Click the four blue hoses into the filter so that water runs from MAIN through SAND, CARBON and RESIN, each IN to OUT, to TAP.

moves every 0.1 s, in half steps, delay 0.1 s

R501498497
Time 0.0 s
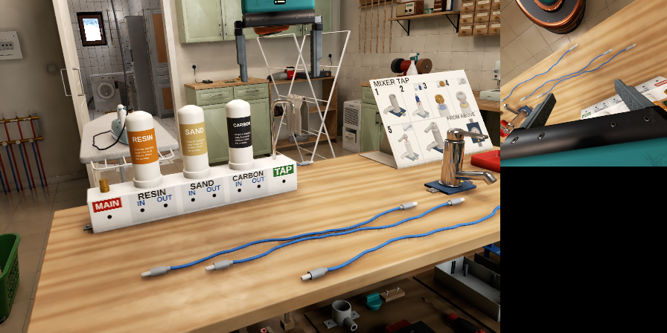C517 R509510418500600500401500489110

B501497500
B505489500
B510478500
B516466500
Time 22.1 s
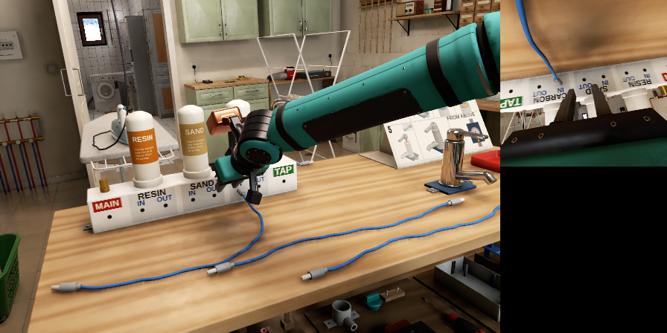C517 R473574458456566561419501441030

R400494379489442493500
R398496379494442496500
R398498379498442501500
R398498377502444508500
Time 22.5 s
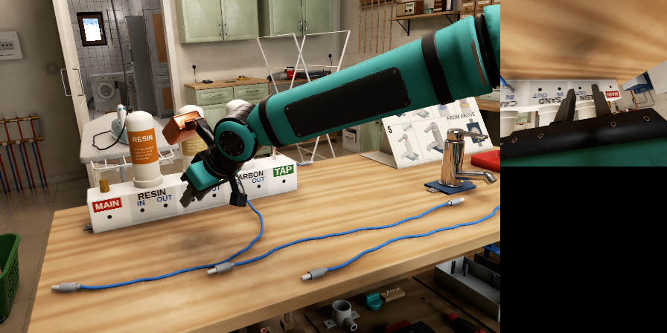C517 R458573440444571542440501420030

R400498377504444511500
R400500379503444516500
R401504382503444516500
R408512395500452513500
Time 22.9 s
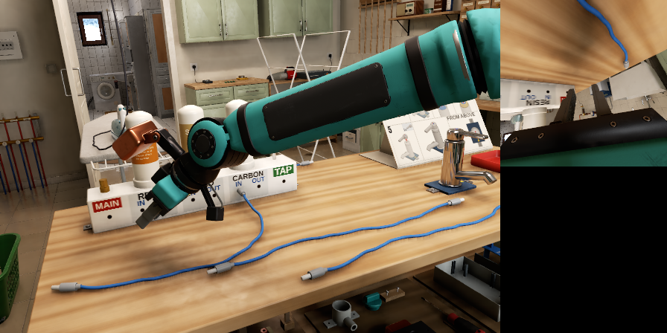C517 R437574415428566519475501403030

R416516409499460509500
R431524430499474504500
R446530448499484504500
R463534470
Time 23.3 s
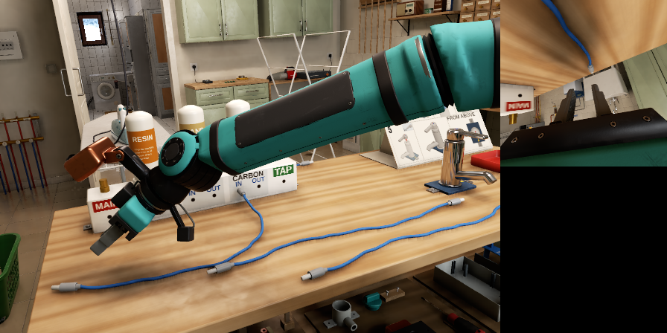C517 R424576401422563503496500400030

R479530486
R491518497
hold
hold
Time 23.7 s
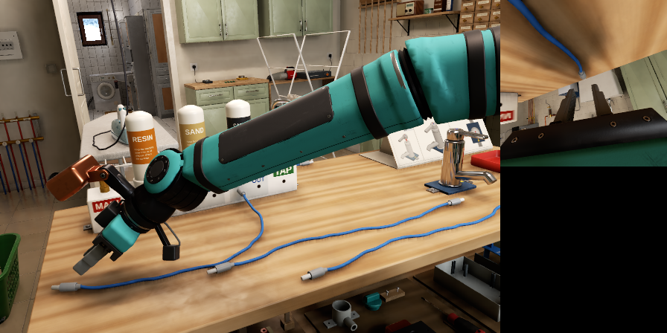C517 R419582397422562501499500400030

hold
R489504499
R477512499
R464526499
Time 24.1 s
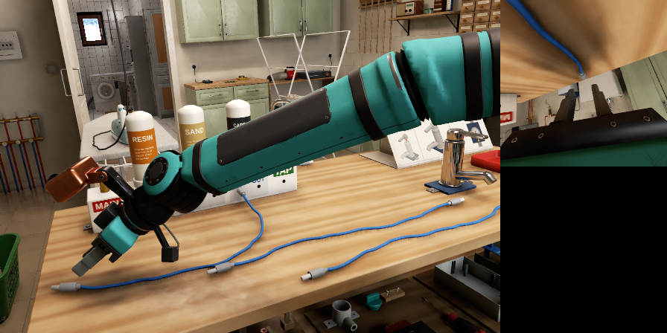C517 R417584397422562501499500400030

R461532498500498500500
R470538499
R482534497
R495526497
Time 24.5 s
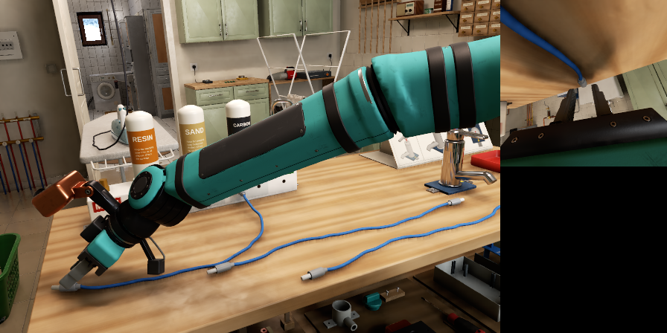C517 R411590398422562500500500400030

R499516498
hold
hold
hold
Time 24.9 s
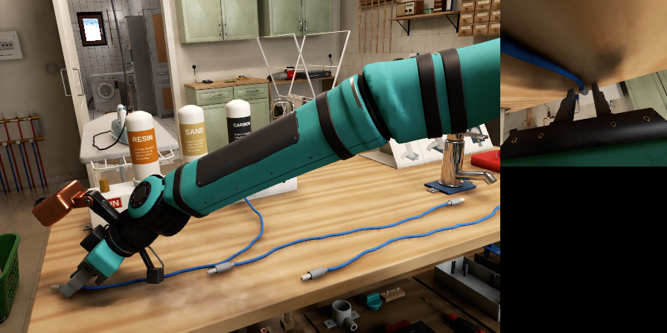C517 R410593398422562500500500400030

R503496497500500500470
hold
hold
hold
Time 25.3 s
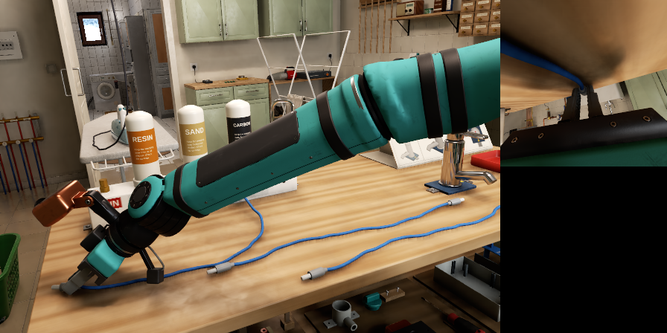C517 R411593397422562500500500400013

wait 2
R502482499
R504466501
R516436510500504500500
R532416521500512500500
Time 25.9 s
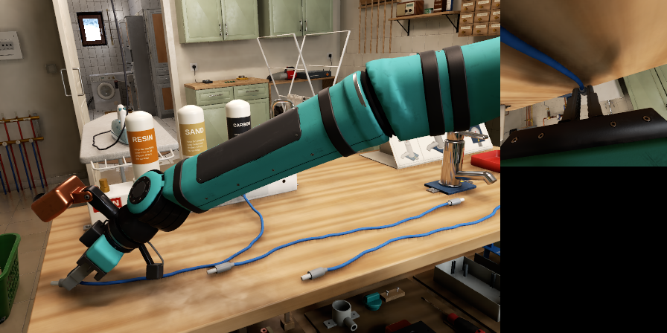C517 R411590398422562500500500400013

R563414545501526496500
R592428565499540492500
R612454582498550488500
R618474586498556486500
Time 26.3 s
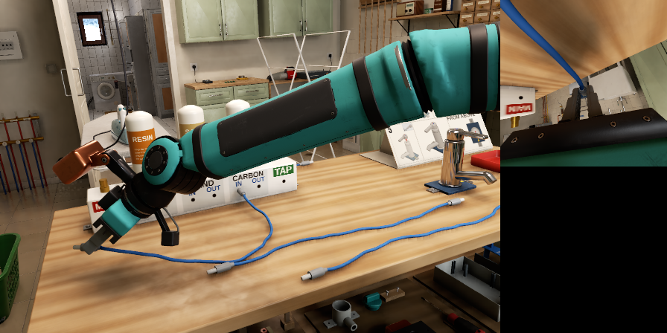C517 R425575408426565515479499402013

R620492587498558486500
R624500591498560488500
R629502593500560494500
R629504595502560499500
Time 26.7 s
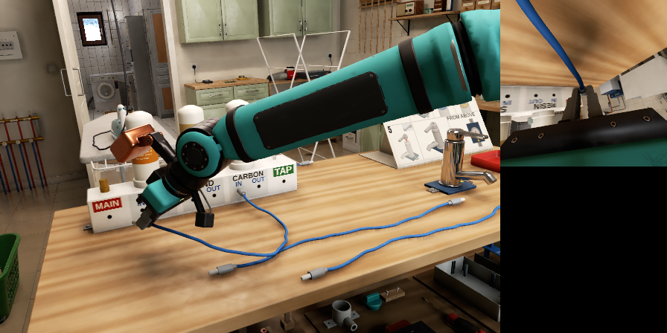C517 R443575422438570535450499413013

R629506595508562504500
R625508596511562507500
R618514601513560508500
R609522606513558506500
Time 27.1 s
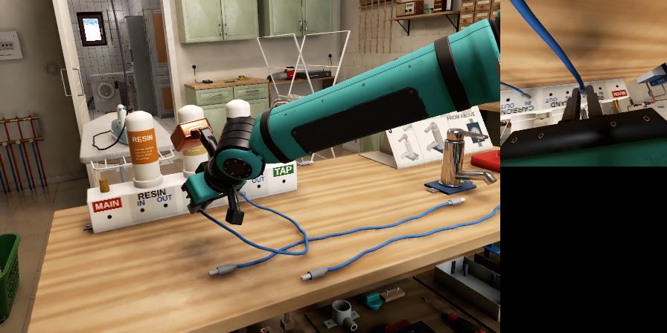C517 R468576442455566561419499441013

R572536605509546503500
R527546598506532500500
R492544587504518499500
R480532574
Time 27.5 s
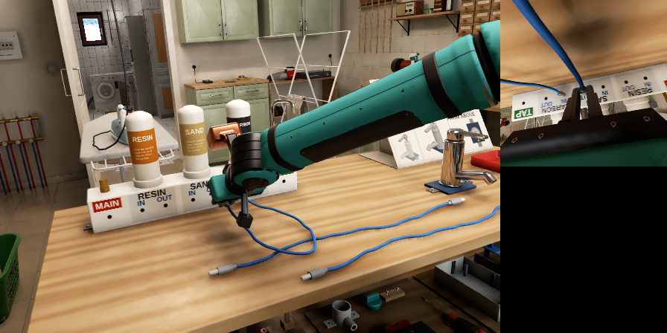C517 R476583458468563571409500460013

R480512557
R486502540
R491498524
hold
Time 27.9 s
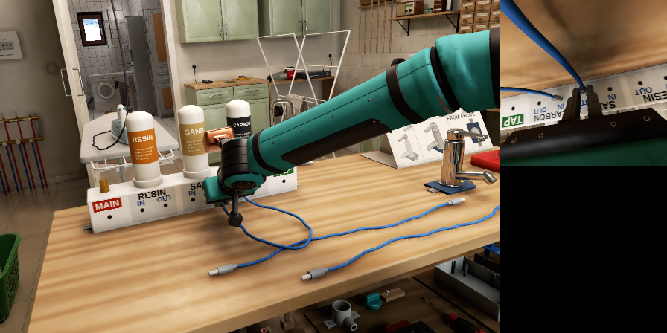C517 R473586469470562572408500462013

hold
hold
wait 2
R496498508
R492498515
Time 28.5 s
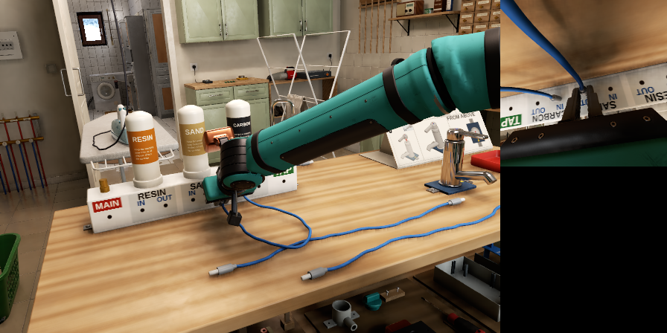C517 R472586469470562572408500462013

R492498520
R493496519
R493494519
R493496519
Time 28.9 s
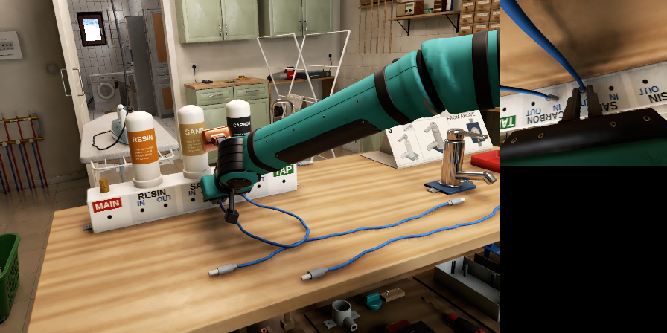C517 R470586473470562572408500462013

R493496519
R492498521
R493498519
R493498519
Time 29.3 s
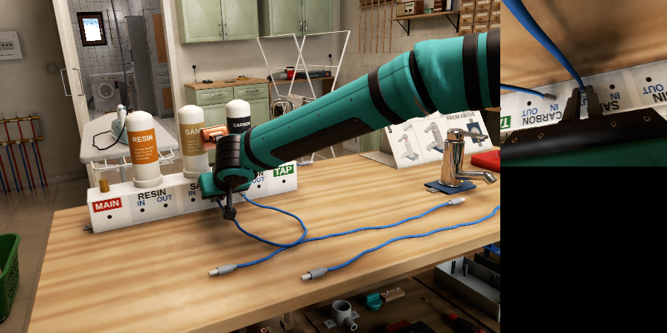C517 R470586475471563572408500462013

R493498519
R494498514
R497498509
R499498504
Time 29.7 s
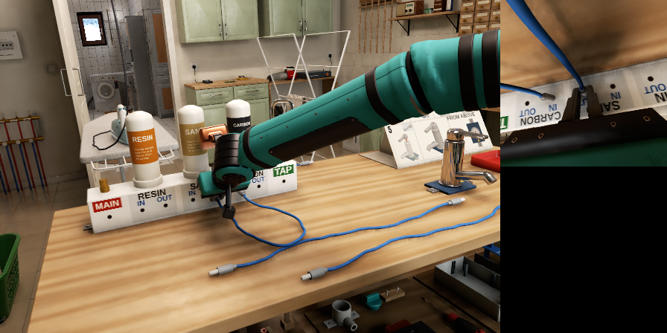C517 R469586476471563572408501462013

R500498500
R501498497
hold
R502496499
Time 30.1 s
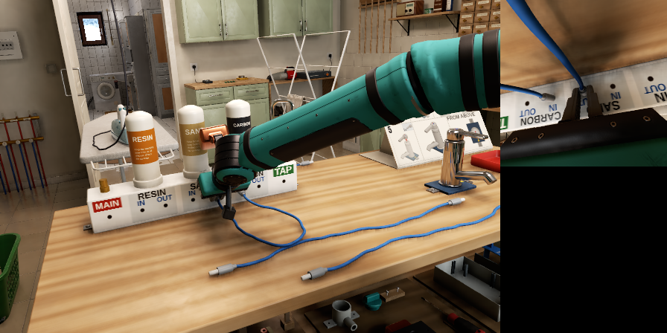C517 R469586476470562572408500462013

hold
hold
R502496499500500500517
hold
hold
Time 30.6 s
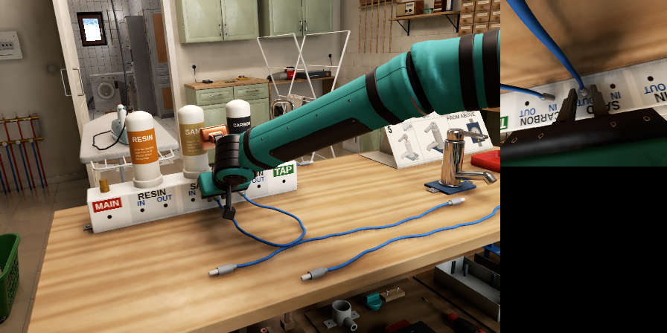C517 R469586476470563572408500462030

hold
R503488497
R504476494
R505448490
R508416480
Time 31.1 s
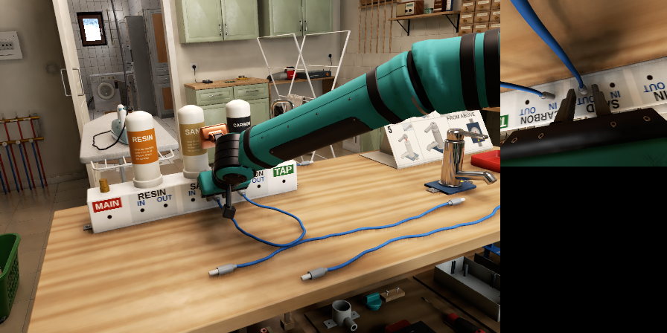C517 R469584476470562572408500462030

R513386469
R519370454
R525372433
R531384412
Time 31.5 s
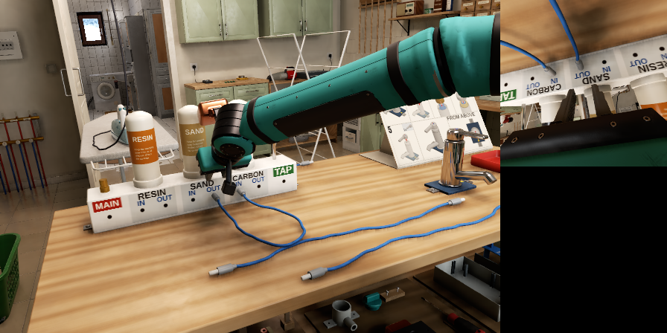C517 R471567472470562572408500462030

R535404399500488500500
R537430392498470501500
R536456396495454497500
R534478403492442494500
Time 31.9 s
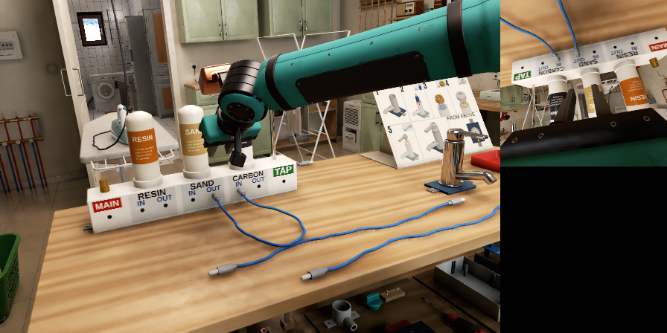C517 R477549452463563569412500452030

R528490411489438493500
R526498416489436493500
R524506417491436492500
R524514417493434492500
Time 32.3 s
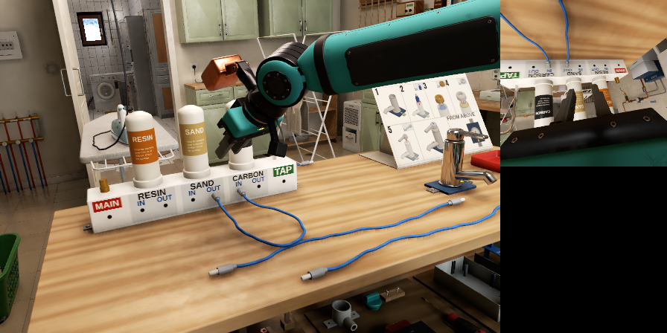C517 R482547437444568547436501424030

R524524417494434496500
R522532419497434499500
R520542424499434504500
R516554432499434509500
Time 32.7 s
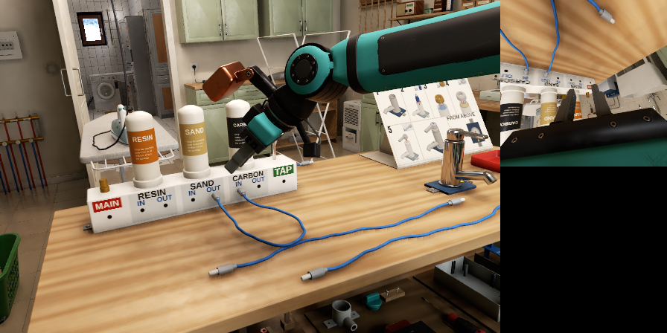C517 R486551424434571525466501406030

R511564444498436513500
R507572456499436515500
R504574467498438513500
R501574477497442511500
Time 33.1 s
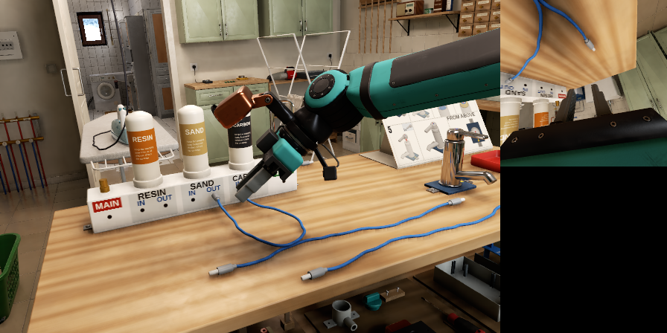C517 R488561413425566496505500400030

R497572484496452508500
R497574490497464503500
R498568494498476501500
R499552496
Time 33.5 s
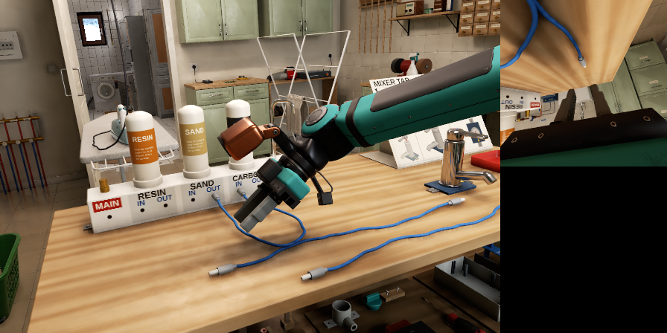C517 R488575410427562473535500406030

R499532496
R499516498
hold
hold
